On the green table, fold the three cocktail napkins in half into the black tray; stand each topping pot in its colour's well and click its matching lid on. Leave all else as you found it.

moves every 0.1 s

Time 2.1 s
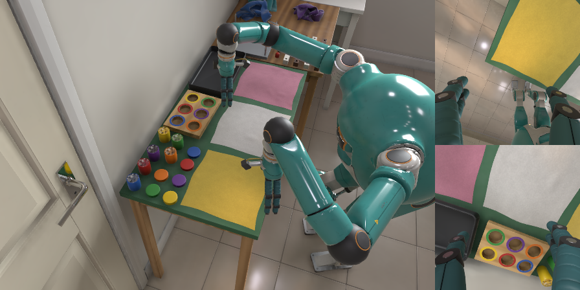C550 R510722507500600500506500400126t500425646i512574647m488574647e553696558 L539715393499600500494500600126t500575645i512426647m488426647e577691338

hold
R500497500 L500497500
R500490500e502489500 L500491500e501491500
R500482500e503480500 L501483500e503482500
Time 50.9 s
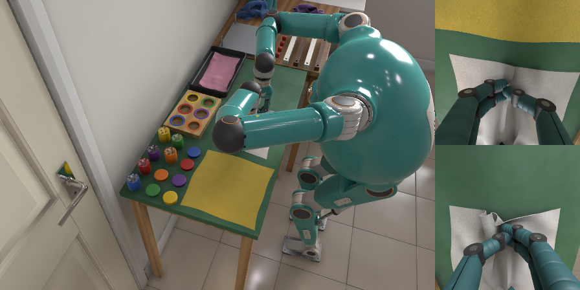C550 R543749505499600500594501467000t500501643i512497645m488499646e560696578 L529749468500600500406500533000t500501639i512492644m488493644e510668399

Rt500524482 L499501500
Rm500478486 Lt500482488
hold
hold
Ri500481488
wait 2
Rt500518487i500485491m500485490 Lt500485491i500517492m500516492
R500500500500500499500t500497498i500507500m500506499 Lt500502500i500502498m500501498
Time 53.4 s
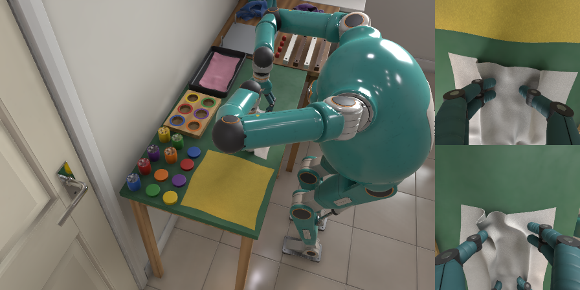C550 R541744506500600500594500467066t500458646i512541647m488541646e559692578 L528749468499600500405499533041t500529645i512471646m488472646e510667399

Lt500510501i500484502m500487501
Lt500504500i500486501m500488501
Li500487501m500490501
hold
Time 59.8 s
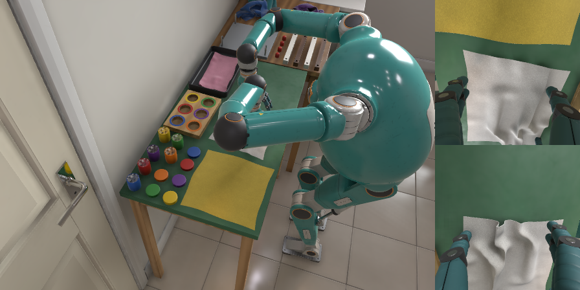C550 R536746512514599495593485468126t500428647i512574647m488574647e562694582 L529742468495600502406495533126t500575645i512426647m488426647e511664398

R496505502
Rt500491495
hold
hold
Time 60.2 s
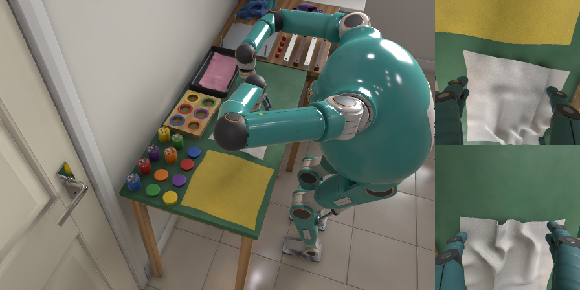C550 R536746513515599495593484468126t500422644i512574647m488574647e562695582 L529742468495600502406495533126t500575645i512426647m488426647e511664398

Rt500496498
hold
R499500501500500499500t500497499
R499498501t500498500 L499501500
R500495500500500500500t500499500 L498501500
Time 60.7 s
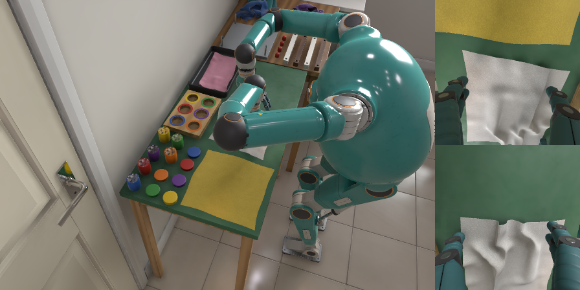C550 R535746513515599495593484468126t500419643i512574647m488574647e562694582 L528743468495600502406495533126t500575645i512426647m488426647e511664398

R501493499501500502500t500505502 L499502500500500501500
R502494498501500503500t500505502 L499502500
R503496497501500504500t500504502 L499502500
R504497494501500505500t500502501 L498502500501500501500
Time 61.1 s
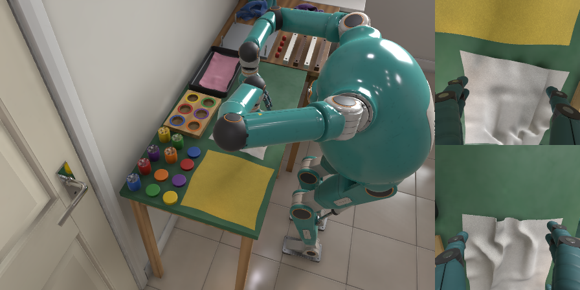C550 R536744512510599497594490467126t500424645i512574647m488574647e561693582 L528743468494600502406494533126t500575645i512426647m488426647e511664398

R505498492502500505500 L498502500
R506499490502500505500
R507499489502500505500 L498501500
R507499489502500505500 L498502501500500501500
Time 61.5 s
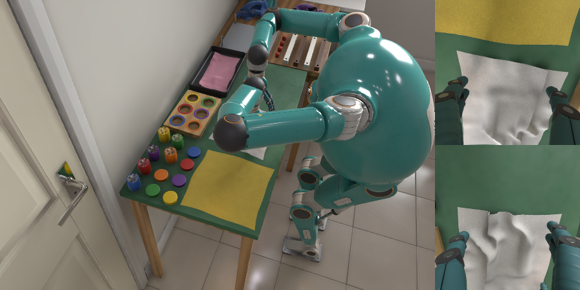C550 R539743507502600500594498467126t500425646i512574647m488574647e559692579 L527744468493600502406493533126t500575645i512426647m488426647e511665397

R507499490502500506500 L498502500
R506499491501500506500 L499502500
R505500493501500505500 L499502500
R505502495502500504500 L499502500
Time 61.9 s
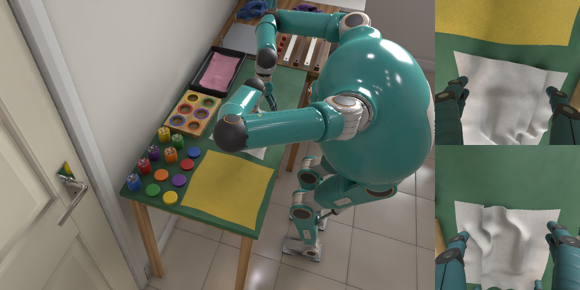C550 R541743504493600502594507467126t500425646i512574647m488574647e558692576 L526745468492600502406492533126t500575645i512426647m488426647e511665398

R504504496502500504500 L498502500500500501500
R503505497501500503500
R502506499501500502500
hold
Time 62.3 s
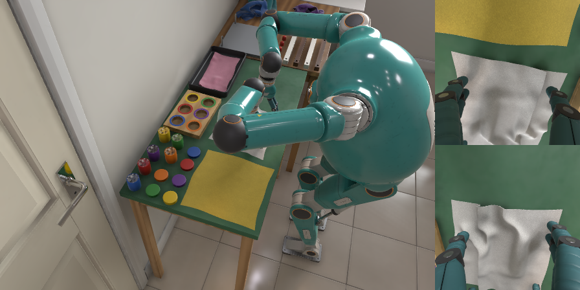C550 R542745503489599504594512467126t500425646i512574647m488574647e557693575 L526745468492600502406491533126t500575645i512426647m488426647e511666398

R500501500500500501500
hold
hold
R500503500 L500504500
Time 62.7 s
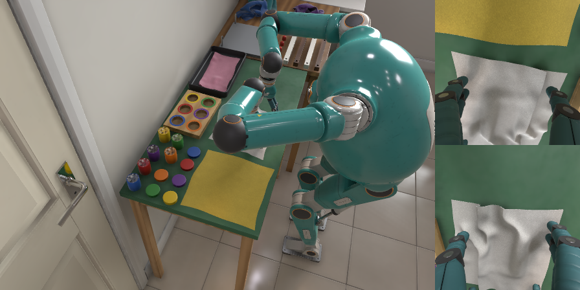C550 R542745503488599504594512467126t500425646i512574647m488574647e557693575 L526745468492600502406491533126t500575645i512426647m488426647e511666398

R500506500 L500507500
R500506500 L500507500
R500505500 L500506500
R500504500 L500504500
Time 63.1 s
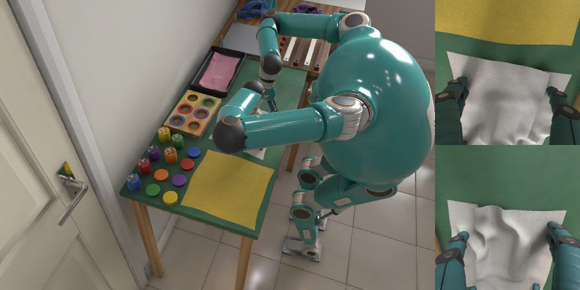C550 R542747503489599504594512468126t500425646i512574647m488574647e557694575 L526748468492600502406492533126t500575645i512426647m488425647e510667398

R500504500 L500505500501500500500
R500504500
Lm500501500
hold
hold
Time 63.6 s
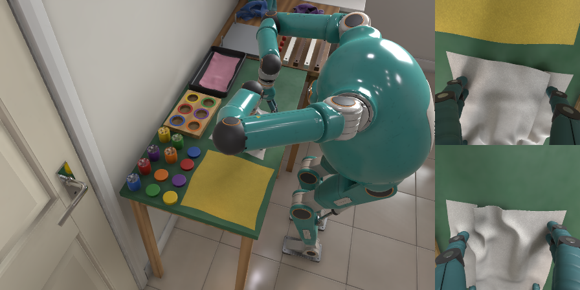C550 R542747503490599503594511468126t500425646i512574647m488574647e557695575 L526748468493600503406493533126t500575645i512425646m488425646e510668398

R502503499m500501500 L502503499e500498503
R503503499i500500499m500501499 L503503499m500502501
R504503499i500500499m500501499 L505503499i500501500
R505504499 L506504498
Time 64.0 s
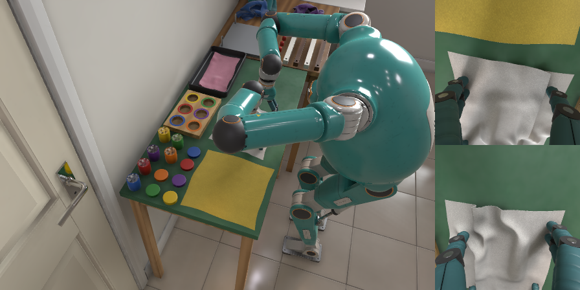C550 R543747503490599503594511468126t500425646i512573647m488572647e557695575 L526748468493600503406493533126t500575645i512428647m488427647e510666398

R506503499m500503499 L507504498i500499500
R507503498m500505499 L508504498
R508503498m500507498 L509504498i500496499m500496499
R508503498i500501500 L510505498i500493498m500494498
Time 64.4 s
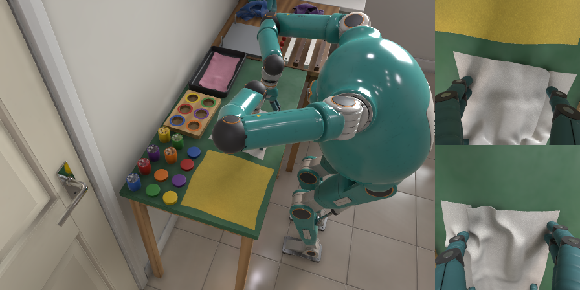C550 R545747502489599503594511467126t500425646i512573646m488571648e557695574 L528747467493600502406493533126t500575645i512434649m488429648e510666398

R508503499m500506498 L510505498i500489497
R508503499m500507498 L511506498i500486495m500499499
R508503499m500508497 L511506497i500482494
R508503498m500508497 L511506497i500481493m500501500
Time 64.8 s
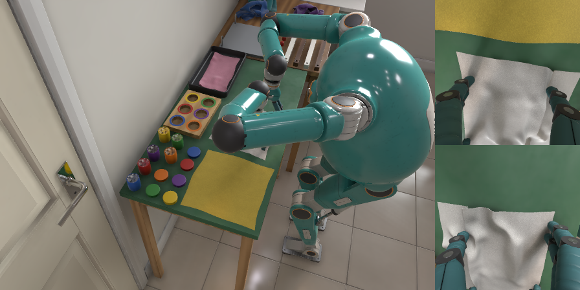C550 R547747502489599503594511467126t500425646i512574646m488572648e557696574 L532748466494600502406493534126t500575645i512430648m488426646e510667399

R509503498m500508497 L508504498i500485493
R508503498m500508497 L508503498i500490495
R508503498m500508497 L508502497
R508503498m500507497 L508503499i500502501m500498500e499498506
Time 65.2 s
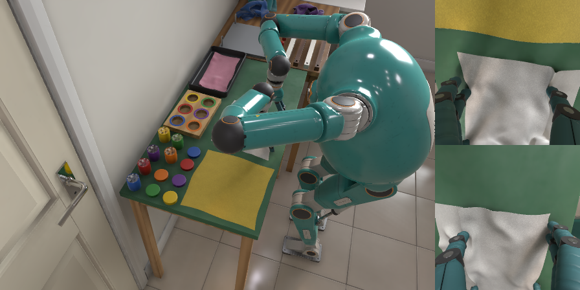C550 R549747501489599503594511467126t500425646i512574646m488574647e557696574 L534748466493600503406492533126t500575645i512417642m488430647e510668399

R507503498m500507496 L511504503501502501500i500508503m500495499e498474521
R505503499e499503497 L511505503i500509504m500493499e501448535
R505502500e498499498 L504504497500499502500m500492498e508439536
R504502500m500506497 L500504494m500491497e508461524
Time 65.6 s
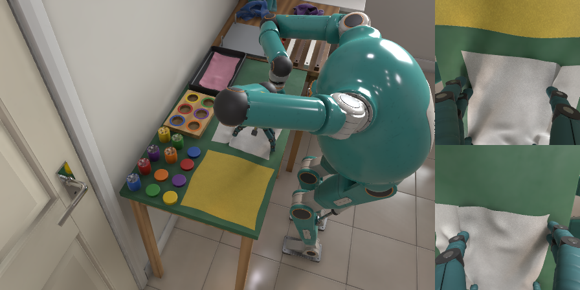C550 R551748501489599503594511467126t500425646i512574646m488576646e557696573 L536748466494600504406493534126t500575645i512425646m488432649e512648409

L500504495499498502500m500489496
Ri500499501m500501500 Lm500489496
Rm500496502 Lm500490496
Rm500494503 Lm500490496
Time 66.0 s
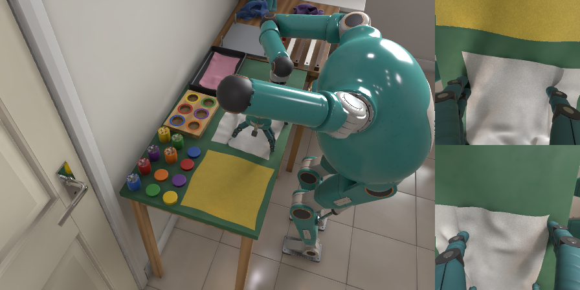C550 R552748501489599504594511468126t500425646i512574647m488579644e557695573 L536748466493600503406493532126t500575645i512426646m488429648e513645411

Lm500489495
hold
hold
Rm500498501
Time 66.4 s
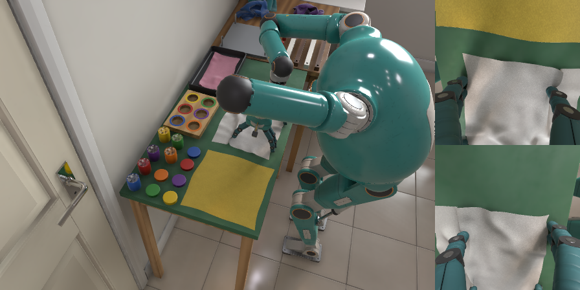C550 R552748501489599504594511468126t500425646i512574647m488575646e556695573 L536748466493600503406492532126t500575645i512426646m488423645e513645411

hold
Rm500497501 Lm500504501
Rt500502500i500498500m500496501 Lt500498500i500502500m500508503
R500500500t500510500i500490500m500488501 L500501499t500489500i500510500m500516503
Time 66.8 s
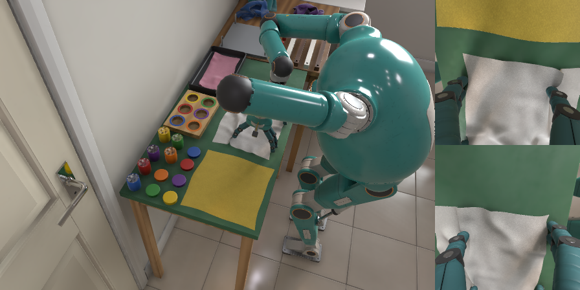C550 R552748501489599504594511468126t500425646i512574647m488574646e556695573 L536748465493600502406492533126t500575645i512426646m488423645e513645412

R499499500t500512500i500488500m500487501 L500499499t500487500i500513500m500516502e502495503
R499497500500500500500t500510500i500488500m500488500 L499497499t500489500i500514501m500514501e503493502
R499496500t500508500i500489500m500489500 L499496500t500493500i500513500m500513500e503493501
R499495500t500506500i500489500m500490500 L500495500t500495500i500512500m500512500
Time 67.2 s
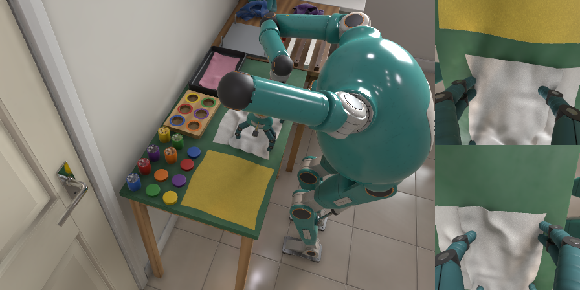C550 R551746501489599504594511468103t500439646i512559647m488559647e556695573 L536747465492600503406492533102t500560646i512441647m488441647e514642412

R500495501t500505500i500489500m500489500 L500495500t500496500i500512500m500512500
R500494501t500506500i500489500m500489500 L500495500500500499500t500495500i500512500m500512500
R499495500500500499500t500507500i500489500m500489500 L500495501t500493500i500512500m500512500
R499496500t500508500i500489500m500489500 L498495501t500492500i500512500m500512500
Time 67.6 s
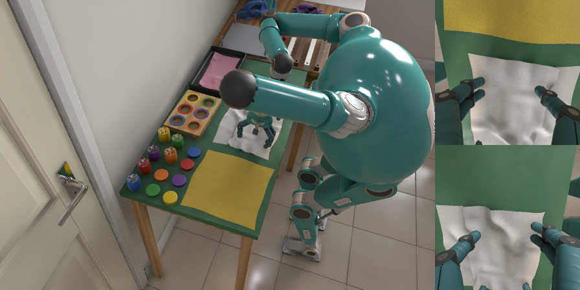C550 R551744501490599504594511468082t500446646i512545647m488545647e556693573 L536745465493600503406492533081t500554646i512456646m488456647e515641411

R499496500499500499500t500508500i500488500m500489500 L498496500499500499500t500491500i500511500m500511500
R497496501499500498500t500509500i500495500m500495500 L497497501t500491500i500505500m500505500
R496497502t500509500i500495500m500495500 L496497502500500499500t500490500i500504500m500504500
R495497502500500498500t500508499m500496499 L495497502500500498500t500491500
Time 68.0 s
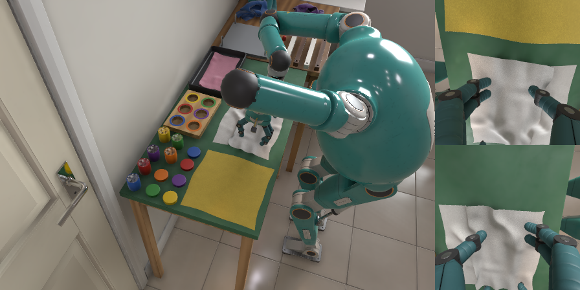C550 R550742501492600503594509467062t500457646i512536647m488536647e556692574 L535743466494600502406494533061t500543646i512465647m488465647e515640410

R493497502i500499499m500499499 L494497502t500499500
R492498503499500499500t500509498i500490498m500491498 L492497502499500499500t500485497i500513497m500514497
R492498503499500498500t500504500i500499500m500499500 L492497502499500499500t500495500i500501500m500501500
R492498503499500498500t500510498i500493499m500493499 L492498503
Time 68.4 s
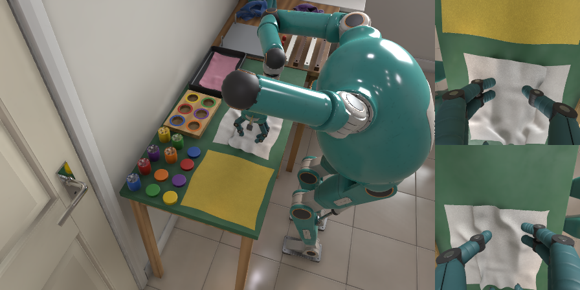C550 R547741502495600502594506467047t500466645i512530646m488530646e557691575 L532742467496600501406496533042t500531645i512473645m488473645e516639409

R492499503t500500501i500503501m500503501 L492499503500500499500i500494501
R493500503500500499500 L492500503499500498500
R493500502500500498500 L493500502
R493500502 L494500502e500499501
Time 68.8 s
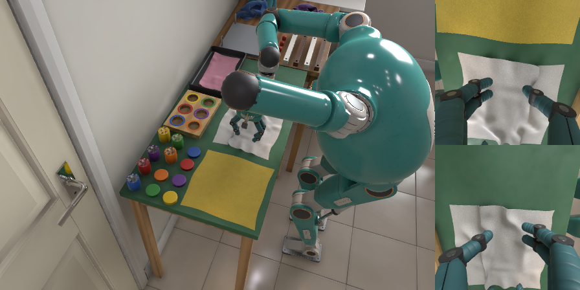C550 R544741504497600502595503467049t500466646i512532647m488533647e557691576 L529741468498600500406498533050t500534646i512467646m488467647e516640409

R494501502499500499500 L494501502e500498502
R494501502 L494501502
R495502502 L494501502500500499500
R495502502500500499500 L495502502
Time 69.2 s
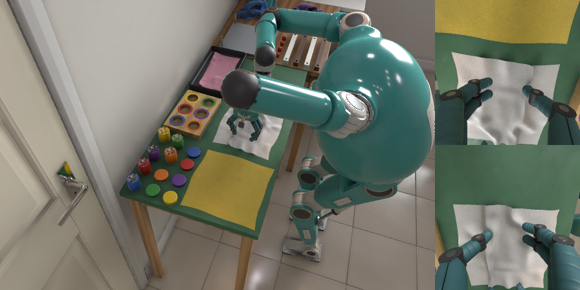C550 R541741504498600501595502467050t500466646i512533647m488533647e558691577 L526742469499600500406499533050t500534646i512467646m488467647e515640409

R495502502 L495502502
R495502502 L495502502
R496503502500500499500 L496501501
R497503502 L497501501
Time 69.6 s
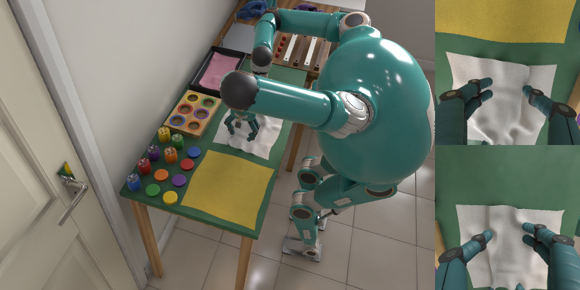C550 R539742505500600501595500468050t500466646i512533647m488533647e558691577 L524742469499600500406499533050t500534646i512467646m488467647e515641410

R497502501 L497502501500500499500
R498501501 L498501501
hold
L499500500
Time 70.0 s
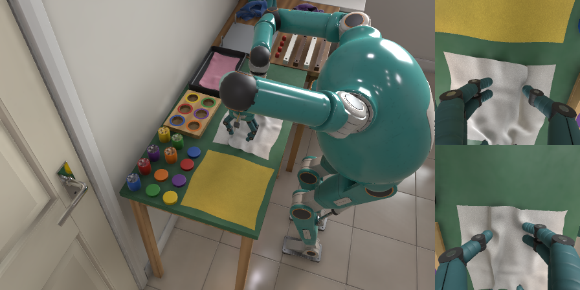C550 R539743506500600501595500467050t500466646i512533647m488533647e558692577 L523743470500600500406500533050t500534646i512467646m488467647e515641410

hold
hold
R497500501499500499500 L498500501499500499500
R494500503499500497500 L495500501499500498500
R492500506498500496500 L492501502499500496500
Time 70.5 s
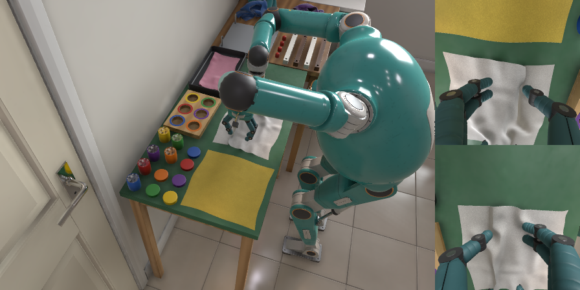C550 R537743506502600500595498467050t500466646i512533647m488533647e558692578 L522743470502600499406502533050t500534646i512467646m488467647e514642410

R490500507498500495500 L490501502498500495500
R490501507498500495500 L490500502497500494500
R490500507498500494500 L490500502498500494500
R491500507498500494500 L491501501498500494500
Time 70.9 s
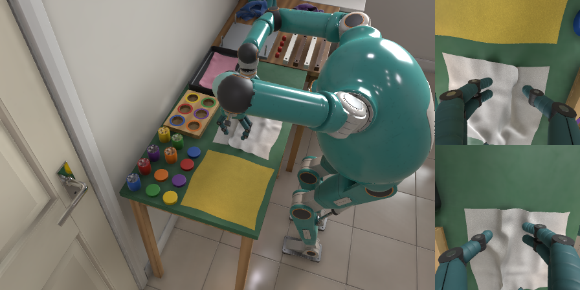C550 R533743510510599496594489468050t500466646i512533647m488533647e559692579 L518743471510599496406511533050t500534646i512467646m488467647e513644411

R493501506498500494500 L493502500498500494500
R495504506498500495500 L495505500498500494500
R497508506499500496500 L496508500499500496500
R498510504500500497500 L497510500499500498500
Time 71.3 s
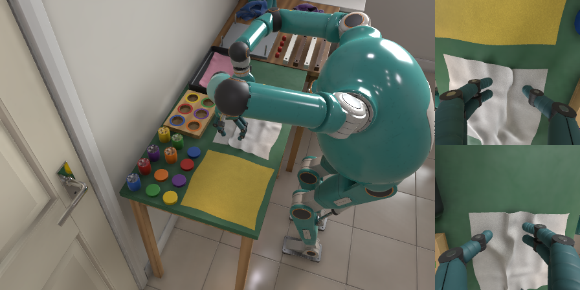C550 R531744512518598493593481468050t500466646i512533647m488533647e560693579 L516745471519598494407520532050t500534646i512467646m488467647e511648412

R500510501500500498500 L499510500
R500509500 L500508500
R500508500 L501508499t500501500e499502504
L501508499e499502504
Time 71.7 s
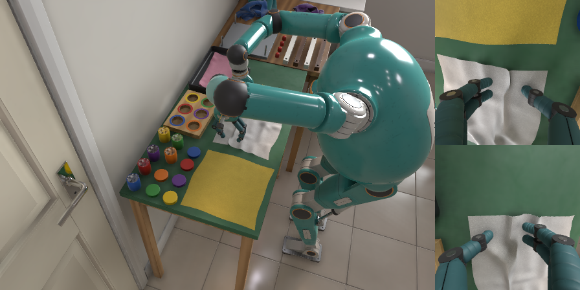C550 R531747513519598494593480468048t500468645i512533647m488533647e560695579 L515747471518598494407519532048t500532645i512467646m488467647e511649413

R501507500 Lt500503501
Rt500497501 Lt500504501
Lt500505502
R502506499t500496501
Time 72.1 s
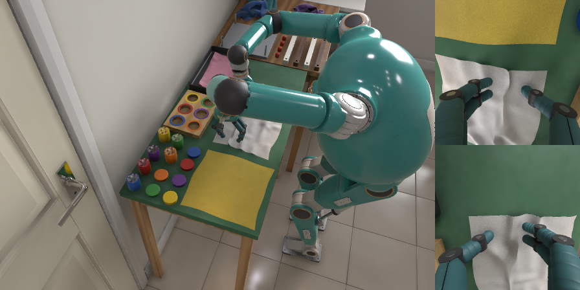C550 R531747513518598494593481468048t500468645i512533647m488533647e560695579 L515747471517598494407518532047t500532644i512467646m488467647e511649413

R501506500t500495502 L501507499t500506502
R500506500 L500507499t500506502
R498506501t500495502 L499507500
R497506501t500494502 L497507501t500507502
R496506502t500492502 L496507501t500509503
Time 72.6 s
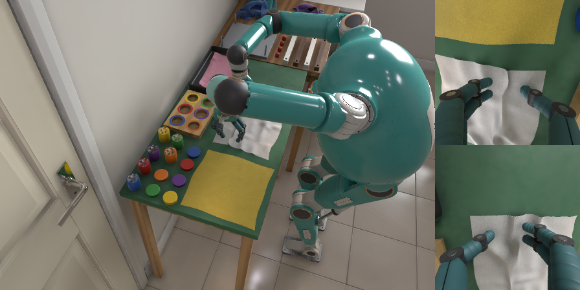C550 R530747513518598494593481468045t500470645i512533647m488533647e560695579 L514747472517598494407518532045t500529644i512467646m488467647e511649414

R496506502 L495506501t500511503
R495505503t500489502 L495506501t500513503
R494505503t500487502 L494506502t500515503
R493505503t500485502 L493506502t500518503
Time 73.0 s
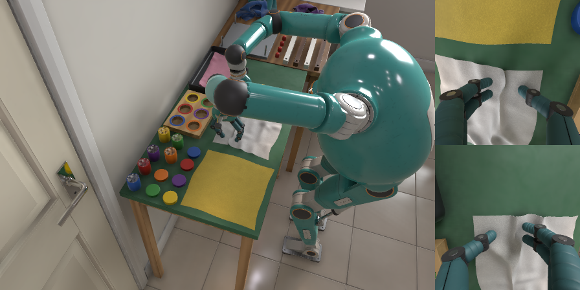C550 R529748513519598494593480468043t500473644i512533647m488533647e560695579 L513747472518598493407519532042t500526644i512467646m488467647e511650414

R493505504t500483502 L492506502t500520503
R493505504t500481503 L491506502500500499500t500523503
R493505504t500480502 L491506502t500525503
R493505503t500479502 L492506502t500526503
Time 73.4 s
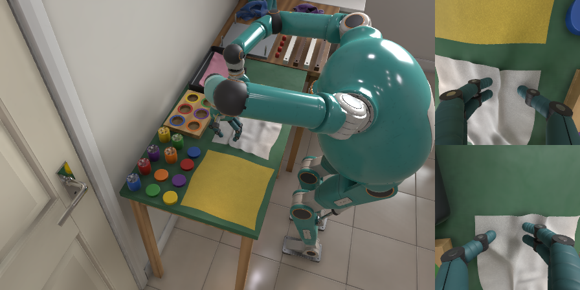C550 R527748514519598493593479468044t500472644i512533647m488533647e559695578 L511747473519598493408520532041t500525644i512467646m488467647e510651415

R494505503t500478502 L493506502t500528502
Rt500479502 Lt500529502
Rt500479502 Lt500530502
Rt500479502
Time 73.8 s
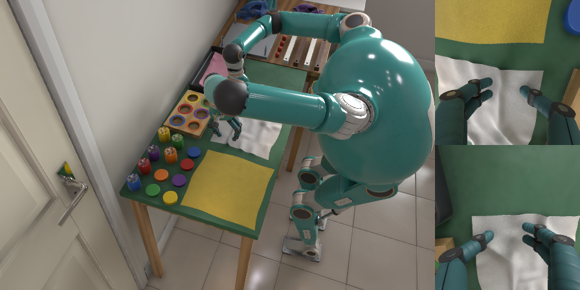C550 R527747514519598493593480469048t500468645i512533647m488533647e559695578 L511747473519598493408520532045t500529644i512467646m488467647e510651415

Rt500479501 Lt500529501
Rt500479501 Lt500529501
hold
Lt500528501
hold
Rt500481501
Rt500482501 L493507501
R495506503 L492507501
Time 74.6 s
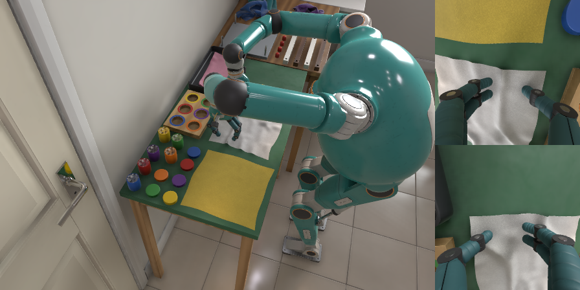C550 R527747514519598493593480469050t500466645i512533647m488533647e559695578 L511747473519598494407520532049t500533645i512467646m488467647e510651415

L492507501t500526501
Rt500483501 L492506501
R496505503 L493506501t500524501
Rt500484501 L493507501
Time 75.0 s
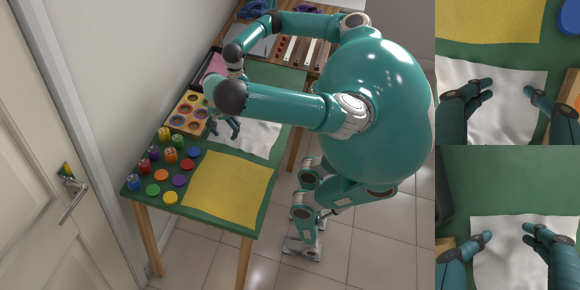C550 R526747514519598493593480469051t500465645i512533647m488533647e559695578 L509747473519598494407520532051t500535645i512467646m488467647e510651415

Lt500521501
R497505502t500486502
Rt500487502 Lt500520501
Lt500519501
Rt500488501 Lt500518501
R497503502t500489501 L495504500
R497499502500501500500 L496500500t500517501
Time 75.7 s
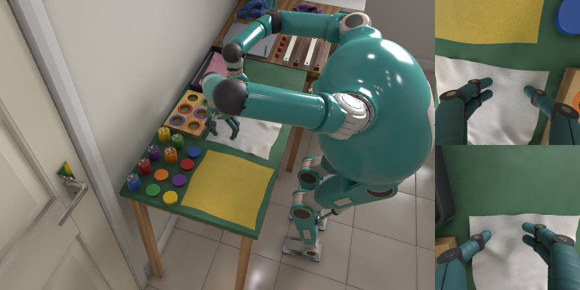C550 R526747515519598493593480468053t500462646i512533647m488533647e559695578 L509746474519598494407520532054t500538646i512467646m488467647e510651415

R498495501t500490501 L497497500500500500500t500515501
R500493499500500501500t500495500 L499494499500500501500t500509501
R504492497501500502500t500506500 L504492499501500502500t500500501
R507493495502500504500t500510499 L508493498501500504500t500488500
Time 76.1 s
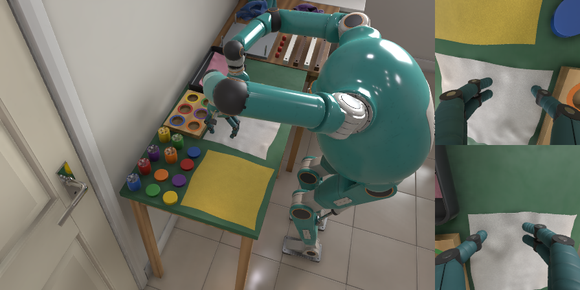C550 R527744514516599495593483467057t500458647i512533647m488533647e559693579 L509744473516599495407517533064t500548647i512467646m488467647e511649414

R509494493502500505500t500509499 L511495498501500505500t500486499
R512495491501500505500 L515496497502500505500t500489498
R513497491501500505500 L517497497502500505500t500494499e505489495
R514499490502500505500t500501500 L517498497502500505500e505488498
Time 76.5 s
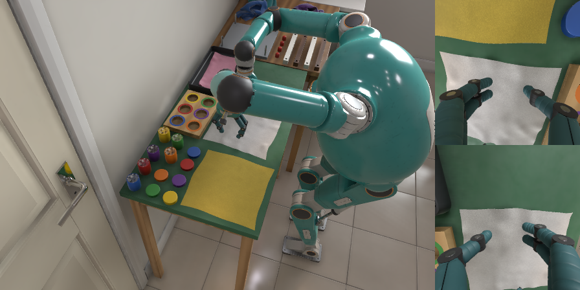C550 R532742510508600497594491467051t500465646i512533647m488533647e559692579 L516742472508600497406508533051t500535645i512467646m488467647e513644411

R513500491502500504500t500501500 L516500497502500504500
R512501492501500503500 L514501497501500503500
R510503493501500503500 L512503497501500503500
R510504493501500503500 L511503497501500503500
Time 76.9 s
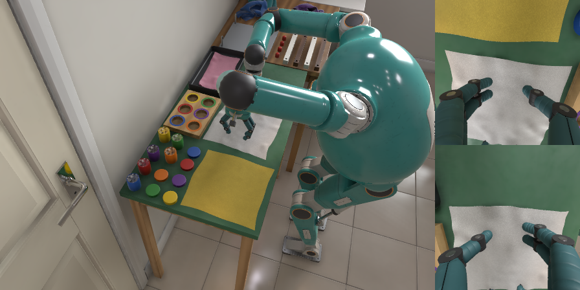C550 R536742507502600499594498467050t500466646i512533647m488533647e559692578 L521743471502600499406502533050t500534645i512467646m488467647e514641411

R508504494 L510503497501500502500
R507504495500500501500 L509504498501500502500
R504503497500500501500 L506503499
hold
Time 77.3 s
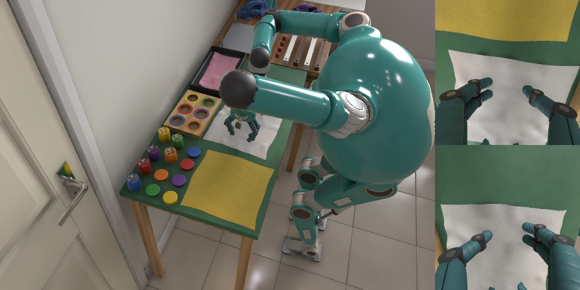C550 R539744505500600500594500467050t500466646i512533647m488533647e558693577 L524744470500600500406500533050t500534645i512467646m488467647e515641411

hold
R499504500500501500500 L498504501500501500500
R498507500500502500500 L497508501500502500500
R497509500500503500500 L496509501500503500500
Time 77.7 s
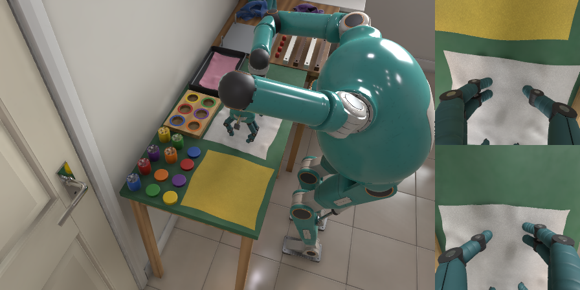C550 R538746505500600500594500465050t500466646i512533647m488533647e558694577 L524746470500600500406500535050t500534645i512467646m488467647e514642412

R497509500500503500500 L496508501500503500500
R497508500500503500500 L497507501500503500500
R498506500 L498507501
R499505500500501500500 L498505501500502500500
